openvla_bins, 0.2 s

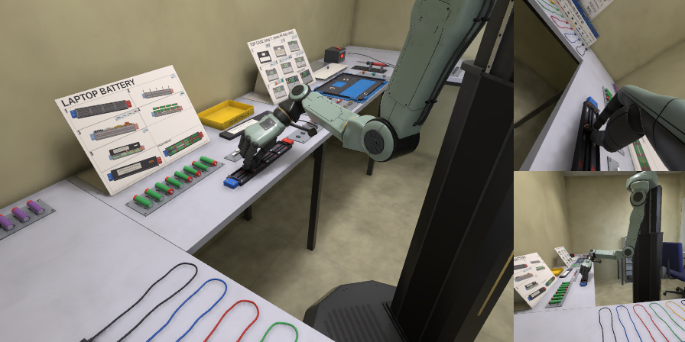R -24 -23 1052, -39 75 54, -70 14 -70, 0, tips 19 43 149, 22 67 150, 8 54 76, -14 52 68. Base. Camera 1334, -2 -84 -54

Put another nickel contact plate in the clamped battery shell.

128 128 128 128 128 128 11 128 128 128 128 129 128 128 127 131 128 128 131 128 128 128
